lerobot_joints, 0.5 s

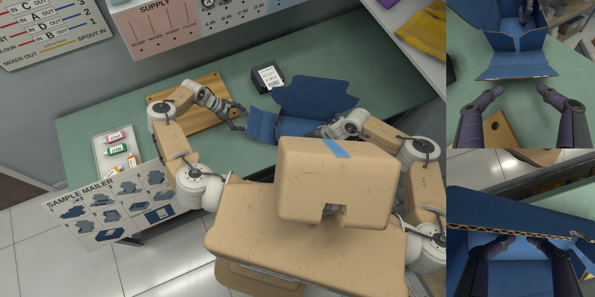R joints 73 9 -97 72 -53 -17 37, 456 -40 21, 22 28 -93, -35 92 19, 18, tips 0 -16 145, 0 18 146. L joints 67 46 -93 64 -43 38 117, 445 254 51, 8 -74 -67, -100 -8 -3, 56, tips 0 37 146, 0 -36 147. Torso joints 503. Base. Camera -126 131 1173, 35 14 -93, 27 -96 -4
{"right_j1.pos": 73.1, "right_j2.pos": 9.2, "right_j3.pos": -97.1, "right_j4.pos": 72.0, "right_j5.pos": -53.3, "right_j6.pos": -16.7, "right_j7.pos": 37.2, "right_grip.pos": 14, "right_thumb_x.pos": 0.0, "right_thumb_y.pos": -16.3, "right_thumb_z.pos": 145.0, "right_index_x.pos": 0.0, "right_index_y.pos": 18.0, "right_index_z.pos": 146.3, "left_j1.pos": 67.0, "left_j2.pos": 46.2, "left_j3.pos": -92.7, "left_j4.pos": 63.7, "left_j5.pos": -43.4, "left_j6.pos": 37.6, "left_j7.pos": 116.7, "left_grip.pos": 45, "left_thumb_x.pos": 0.0, "left_thumb_y.pos": 36.5, "left_thumb_z.pos": 146.0, "left_index_x.pos": 0.0, "left_index_y.pos": -36.3, "left_index_z.pos": 146.6, "t1.pos": 503.2, "forward.pos": 0.0, "left.pos": 0.0, "turn_left.pos": 0.0}

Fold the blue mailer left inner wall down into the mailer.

{"right_j1.pos": 72.0, "right_j2.pos": 9.1, "right_j3.pos": -97.7, "right_j4.pos": 70.4, "right_j5.pos": -52.0, "right_j6.pos": -16.1, "right_j7.pos": 35.9, "right_grip.pos": 30, "right_thumb_x.pos": 0.0, "right_thumb_y.pos": -36.0, "right_thumb_z.pos": 149.8, "right_index_x.pos": 0.0, "right_index_y.pos": 17.6, "right_index_z.pos": 146.3, "left_j1.pos": 62.3, "left_j2.pos": 39.3, "left_j3.pos": -87.1, "left_j4.pos": 69.8, "left_j5.pos": -39.8, "left_j6.pos": 23.4, "left_j7.pos": 122.6, "left_grip.pos": 45, "left_thumb_x.pos": 0.0, "left_thumb_y.pos": 36.7, "left_thumb_z.pos": 146.0, "left_index_x.pos": 0.0, "left_index_y.pos": -36.1, "left_index_z.pos": 146.7, "t1.pos": 502.6, "forward.pos": 0.0, "left.pos": 0.1, "turn_left.pos": 0.0}
